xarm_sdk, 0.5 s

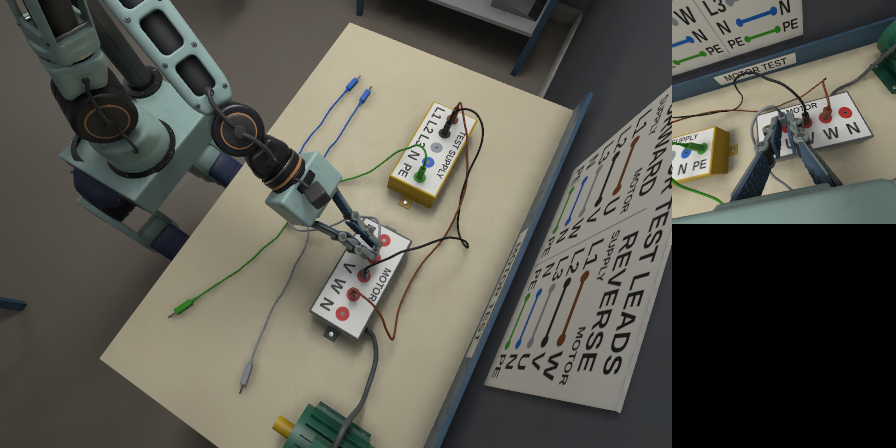R 561 25 106, 72 -1 -69, -1 -100 0, 11. Base. Camera 631 -142 700, -21 28 -94, 86 50 -5
arm.set_servo_cartesian([560.6, 25.4, 106.5, -179.8, -46.0, -0.7])
arm.set_gripper_position(66)
base.move(0.0, 0.0, 0.0)

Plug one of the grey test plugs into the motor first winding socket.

arm.set_servo_cartesian([560.6, 25.6, 95.5, -179.8, -46.0, -0.7])
arm.set_gripper_position(0)
